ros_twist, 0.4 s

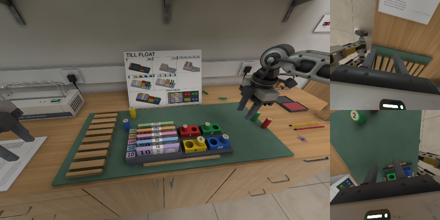R 434 -373 123, 0 0 -100, -100 1 0, 41. L 358 360 146, 0 0 -100, 100 -1 0, 48. Base. Camera 124 -11 435, 76 -10 -65, -13 -99 0

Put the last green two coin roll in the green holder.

right_twist: {linear: {x: 0.077, y: -0.216, z: -0.021}, angular: {x: 0.00, y: 0.00, z: 0.00}}
right_gripper: {position: 0.041}
left_twist: {linear: {x: 0.000, y: 0.000, z: 0.000}, angular: {x: 0.00, y: 0.00, z: 0.00}}
left_gripper: {position: 0.048}
cmd_vel: {linear: {x: 0.000, y: 0.000}, angular: {z: 0.000}}
